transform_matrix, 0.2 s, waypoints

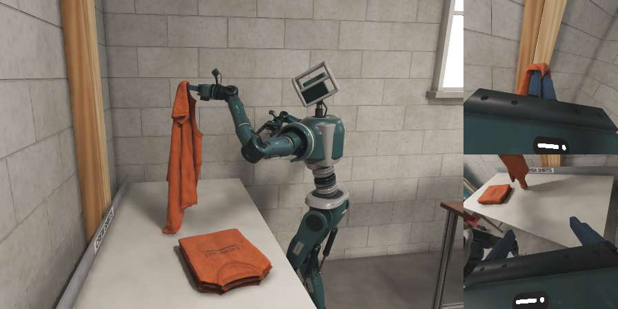R 485 -239 1163, 17 87 -47, 98 -19 0, 110. L 443 519 1482, 89 43 15, 43 -90 0, 3. Base. Camera -611 1584 1527, 58 -78 -23, -80 -60 0
right matrix: 0.087 0.981 0.172 0.485 0.459 -0.193 0.867 -0.239 0.884 0.003 -0.467 1.163; gripper: 0.110
left matrix: -0.131 0.432 0.892 0.443 -0.065 -0.902 0.427 0.519 0.989 -0.002 0.147 1.482; gripper: 0.003
base: 0.000 0.000 0.000

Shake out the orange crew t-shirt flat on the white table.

right matrix: 0.079 0.980 0.181 0.484 0.465 -0.197 0.863 -0.238 0.882 0.016 -0.472 1.162
left matrix: -0.138 0.435 0.890 0.443 -0.061 -0.900 0.431 0.519 0.988 0.005 0.151 1.482; gripper: 0.000
